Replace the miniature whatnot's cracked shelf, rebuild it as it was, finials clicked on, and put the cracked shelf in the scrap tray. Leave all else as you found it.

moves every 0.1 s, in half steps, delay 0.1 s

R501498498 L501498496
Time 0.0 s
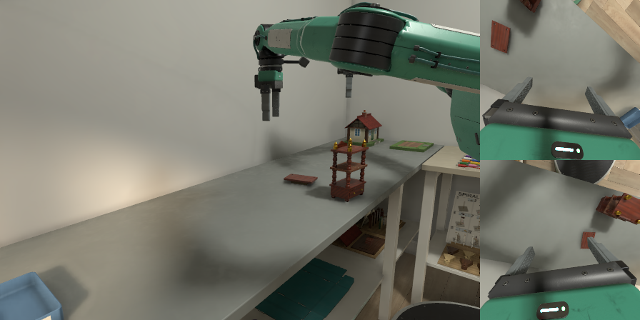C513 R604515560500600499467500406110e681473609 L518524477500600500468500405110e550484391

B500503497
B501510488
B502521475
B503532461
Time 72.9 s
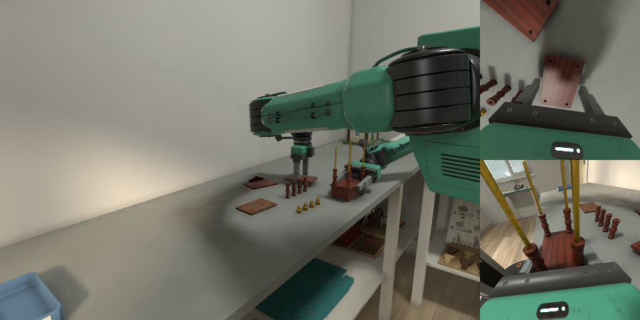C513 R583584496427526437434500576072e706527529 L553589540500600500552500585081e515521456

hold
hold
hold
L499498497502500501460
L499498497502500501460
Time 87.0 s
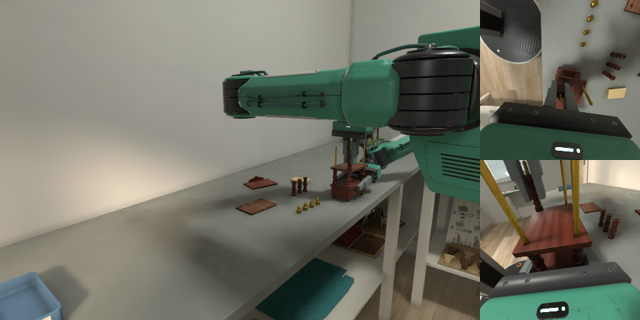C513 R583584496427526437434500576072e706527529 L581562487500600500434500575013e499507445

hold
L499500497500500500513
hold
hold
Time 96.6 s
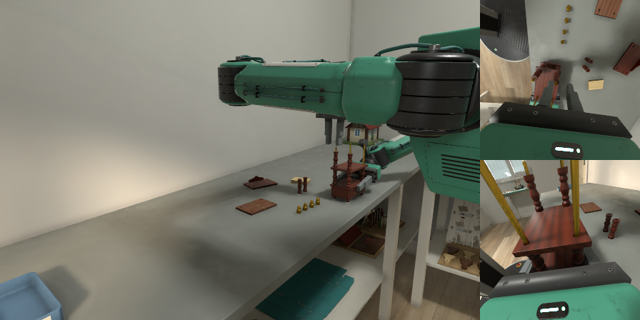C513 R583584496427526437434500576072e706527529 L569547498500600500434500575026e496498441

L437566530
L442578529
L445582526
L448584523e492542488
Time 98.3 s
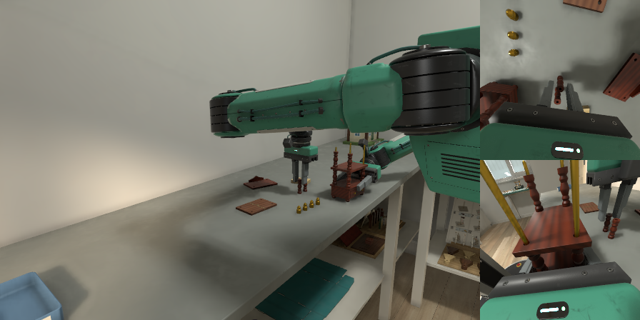C513 R583584496427526437434500576072e706527529 L546585510500600500434500575026e491518436

L501512498
hold
hold
hold
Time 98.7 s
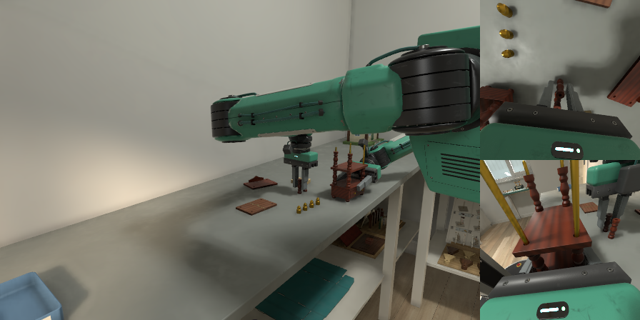C513 R583584496427526437434500576072e706527529 L546589510500600500434500575026e492520436

L498498499500500500474
hold
hold
hold
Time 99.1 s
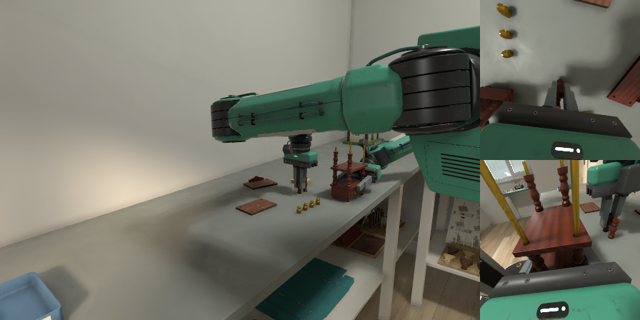C513 R583584496427526437434500576072e706527529 L546589510500600500434500575013e492520436

L501496498
L501480498
L499458497
L499430497
L501410498e494452500
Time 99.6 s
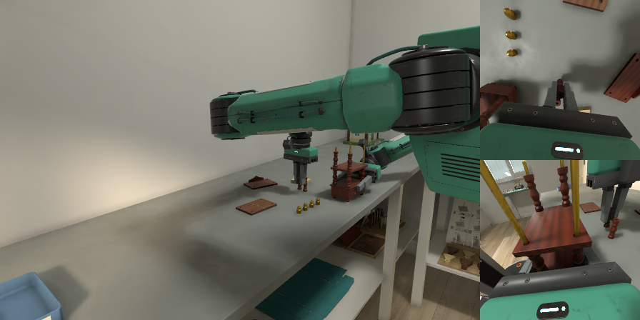C513 R583584496427526437434500576072e706527529 L546583510500600500434500575013e491518436

L508398496e500446506
L518394496e505444510
L535402492
L550406491
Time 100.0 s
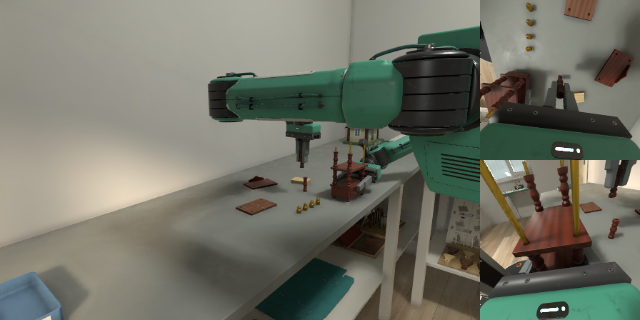C513 R583584496427526437434500576072e706527529 L549562509500600500434499575013e491508436

L562414489
L571422486
L583436484
L592450483e547470541
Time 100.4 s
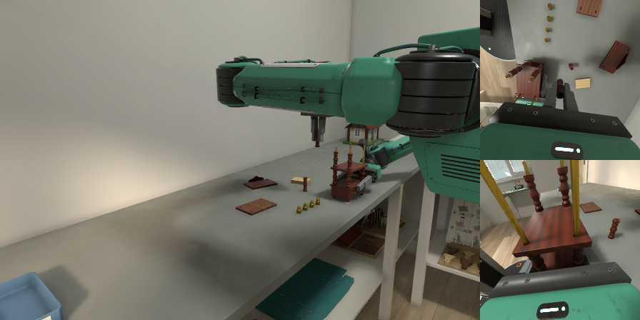C513 R583584496427526437434500576072e706527529 L562545507500600500434499575013e495499441

L601470482e550478542
L605484482e556484545
L606496480e558490543
L599500482501500498500
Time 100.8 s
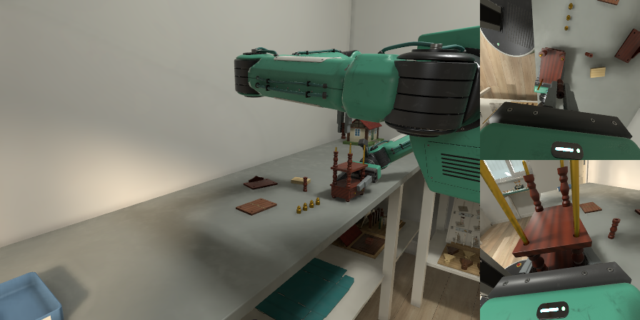C513 R583584496427526437434500576072e706527529 L586540503500600500434500575013e509493453

L576514486
L546526492
L519524494
L506510496
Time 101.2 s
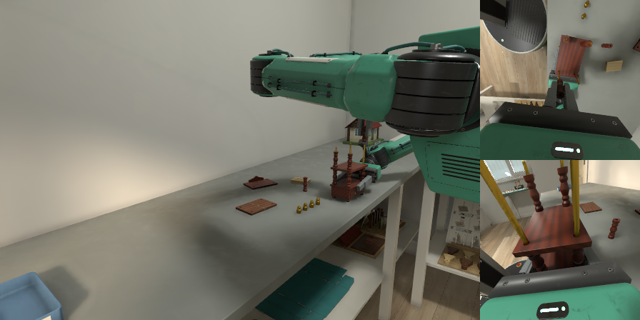C513 R583584496427526437434500576072e706527529 L597543502500600500434500575013e516494457

L499502497
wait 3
L499500497
L499502497
L499506497
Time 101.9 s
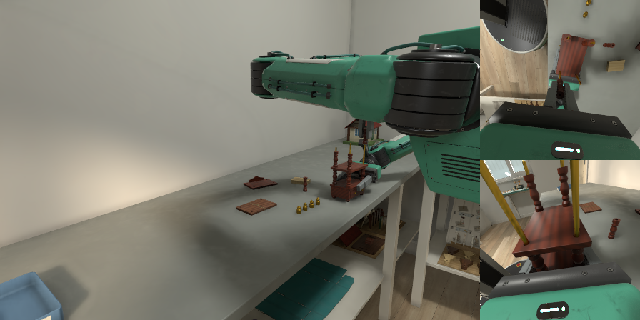C513 R583584496427526437434500576072e706527529 L598544502500600500434500575013e516495457

L499508497
L499508497
L499506497
hold
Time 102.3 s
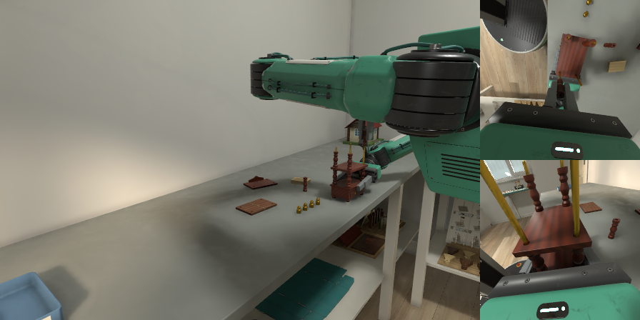C513 R583584496427526437434500576072e706527529 L598546502500600500434500575013e516496457

hold
hold
L501518498
L501536498
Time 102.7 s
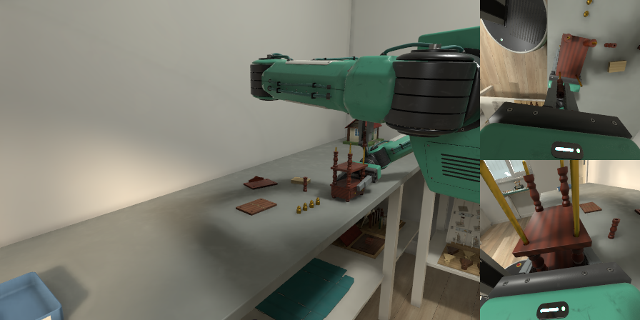C513 R583584496427526437435500576072e706527529 L598547502500600500434500575013e516496457

L501548498
L499550497
L499548497
L499540497
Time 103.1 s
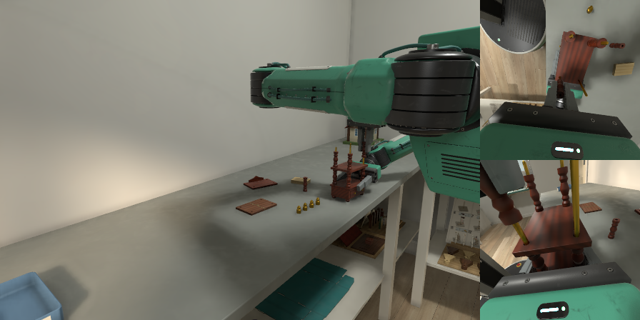C513 R583584496427526437435500576072e706527529 L598557502500600500434500575013e516501458

L499526497
L499512497
L501504498
hold
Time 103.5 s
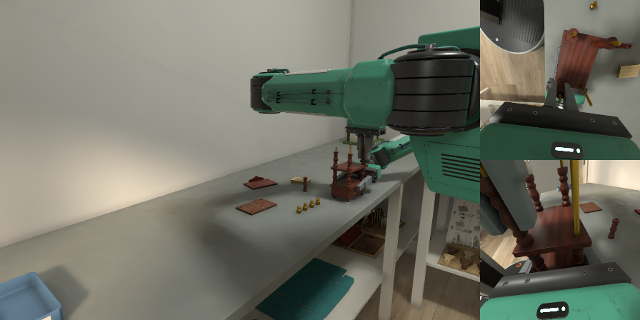C513 R583584496427526437435500576072e706527529 L598562502500600500434500575013e516505458

hold
L499500497500500500513
hold
hold
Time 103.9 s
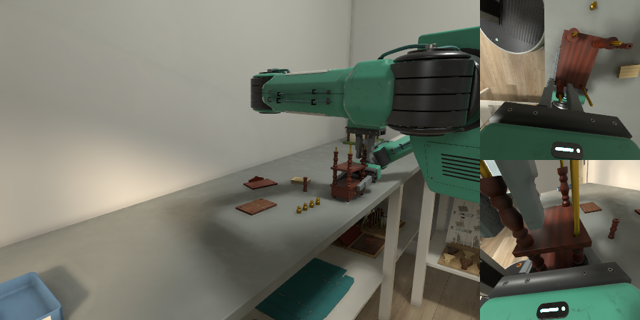C513 R583584496427526437434500576072e706527529 L598562502500600500434500575026e516505458

hold
L499494497
Re498506499 L499472497e500482500
L499448497e502470501
L501434498e499462497
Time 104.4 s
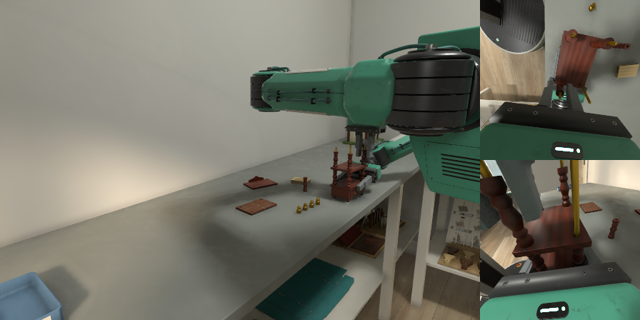C513 R583584496427526437434500576072e706527529 L598559502500600500434500575026e516504458

L494438500
L467450507
L435462518
L412480525
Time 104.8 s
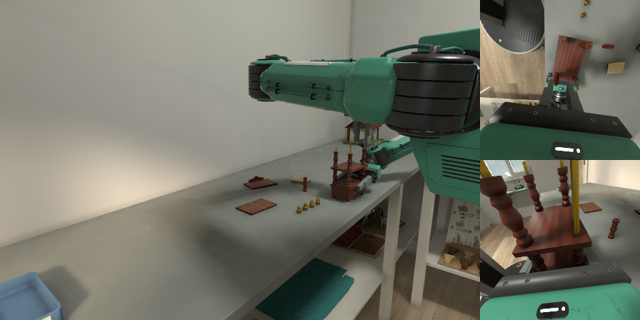C513 R583584496427526437434500576072e706527529 L593547503500600500434500575026e515497457

L401492525
L400500527
L402506527
L405522526e461514468
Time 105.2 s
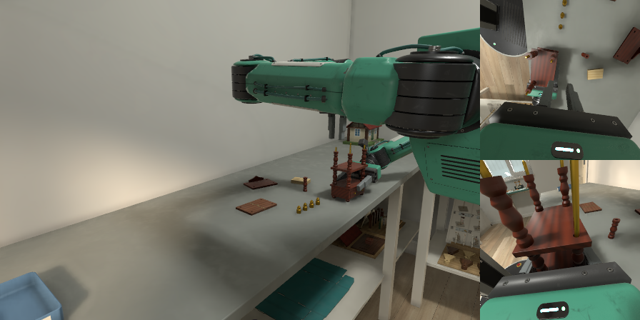C513 R583584496427526437434500576072e706527529 L574546509500600500434500575026e504497449

L412542523e467518473
L429566518
L448582513
L462592509
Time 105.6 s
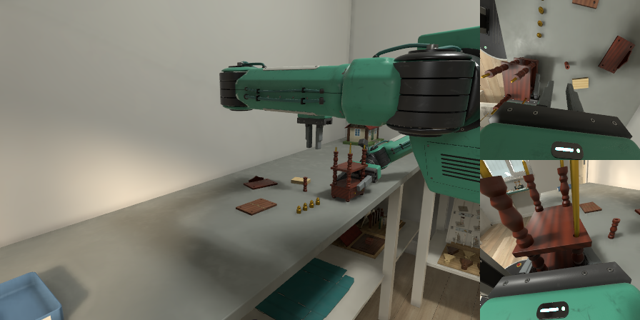C513 R583584496427526437435500576072e706527529 L557556513500600500434500575026e497501443

L474594507
L484584503
L494566500e504530501
L499538497
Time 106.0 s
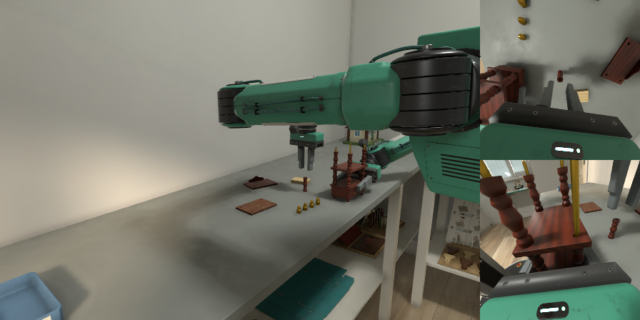C513 R583584496427526437435500576072e706527529 L552575515500600500434500575026e496512442

L501514498
hold
hold
hold
L499518497
